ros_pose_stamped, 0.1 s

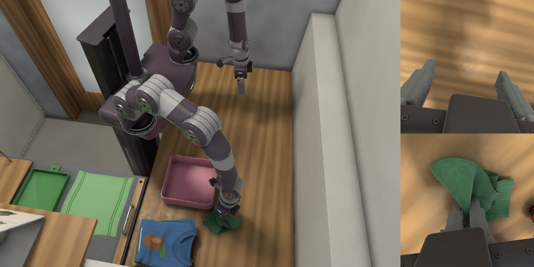R 451 -295 837, -2 -10 -99, -30 -95 10, 13. L 324 236 1004, 18 3 -98, 24 -97 1, 92. Base. Camera 525 -672 1957, -23 51 -83, 91 40 -1
right_pose: {position: {x: 0.4509, y: -0.2948, z: 0.8368}, orientation: {x: 0.987, y: -0.154, z: -0.003, w: 0.052}}
right_gripper: {position: 0.0125}
left_pose: {position: {x: 0.3235, y: 0.2356, z: 1.0037}, orientation: {x: -0.989, y: -0.119, z: -0.091, w: 0.006}}
left_gripper: {position: 0.0915}
base: {forward: 0.0000, left: 0.0000, turn_left: 0.000}

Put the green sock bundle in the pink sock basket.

right_pose: {position: {x: 0.4495, y: -0.2973, z: 0.8459}, orientation: {x: 0.987, y: -0.154, z: -0.002, w: 0.046}}
right_gripper: {position: 0.0067}
left_pose: {position: {x: 0.3234, y: 0.2355, z: 1.0038}, orientation: {x: -0.989, y: -0.119, z: -0.091, w: 0.006}}
base: {forward: -0.0001, left: 0.0000, turn_left: 0.000}
